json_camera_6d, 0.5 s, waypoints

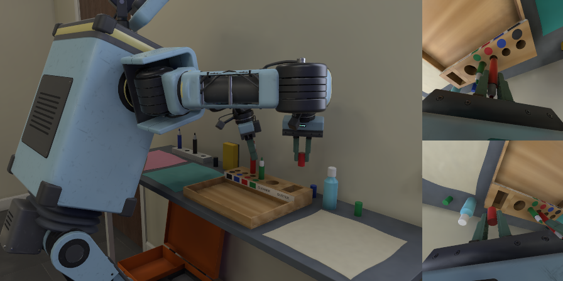R 267 48 1068, 6 92 38, -96 -6 29, 19. L 144 50 1226, 26 94 20, 9 -23 97, 18. Base. Camera 452, 0 -97 -23
{"right": {"position": [0.267, 0.048, 1.068], "rotation": [-0.288, 0.385, -0.877, -0.956, -0.058, 0.288], "gripper": 0.019}, "left": {"position": [0.144, 0.050, 1.226], "rotation": [-0.960, 0.237, 0.148, 0.092, -0.232, 0.968], "gripper": 0.018}, "base": [0.000, 0.000, 0.000]}

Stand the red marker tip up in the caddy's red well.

{"right": {"position": [0.267, 0.048, 1.069], "rotation": [-0.288, 0.385, -0.877, -0.956, -0.058, 0.288], "gripper": 0.010}, "left": {"position": [0.147, 0.055, 1.224], "rotation": [-0.960, 0.239, 0.148, 0.092, -0.231, 0.969], "gripper": 0.012}, "base": [0.000, 0.000, 0.000]}
